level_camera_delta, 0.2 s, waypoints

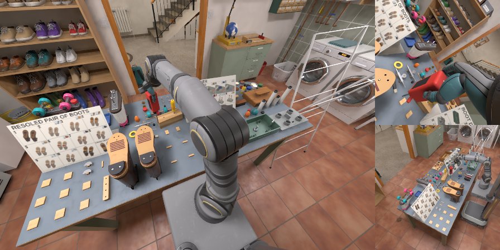R -170 377 492, 4 100 4, -65 -1 76, 36, tips 19 14 104, 17 63 105, 3 63 105. Base. Head -22 50. Camera 742, 0 77 64, 100 0 0

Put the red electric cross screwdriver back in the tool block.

R499529558501508500485t500528492i499485496m501489497 B500500500 E500500
